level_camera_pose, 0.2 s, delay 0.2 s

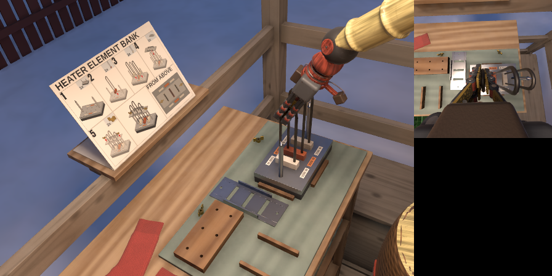R 138 677 835, -39 88 28, 56 -1 83, 7. Camera 936, -8 66 75, 99 12 0
R535669459461588528556499583007

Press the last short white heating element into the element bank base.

R535670458461588528556499583000
